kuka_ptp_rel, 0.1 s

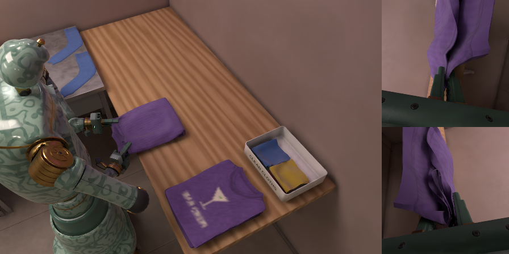R joints 50 24 -125 104 -44 -85 51, 331 17 824, 76 65 -7, 4 6 100, 27. L joints 9 57 -79 108 -75 -69 60, 330 214 808, 93 -34 -10, -10 3 -99, 6. Torso joints 340. Base. Camera 217 -895 1984, 28 58 -77, 88 -47 -3

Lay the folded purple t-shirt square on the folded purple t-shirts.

R: PTP_REL {A1 -0.10, A2 -0.12, A3 0.05, A4 -0.39, A5 -0.03, A6 0.28, A7 0.22}
R: GRIP(17.4)
L: GRIP(3.0)
